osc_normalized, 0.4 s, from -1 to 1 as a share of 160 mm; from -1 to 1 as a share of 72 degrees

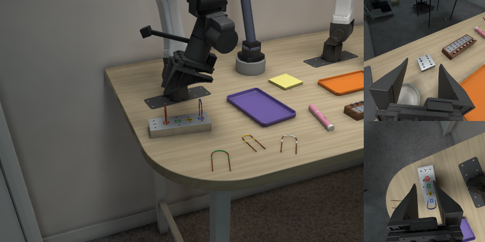R 222 -400 129, -7 -38 -92, -96 27 -4, 41. L 382 312 82, 72 -50 -48, -64 -74 -20, 75. Camera 1068 -732 571, -79 34 -51, 42 91 -4

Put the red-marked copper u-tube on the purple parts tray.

[-0.008, 0.001, -0.139, -0.001, 0.017, 0.011, -0.01, 0.000, 0.000, 0.000, 0.000, 0.000, 0.000, -1.00]
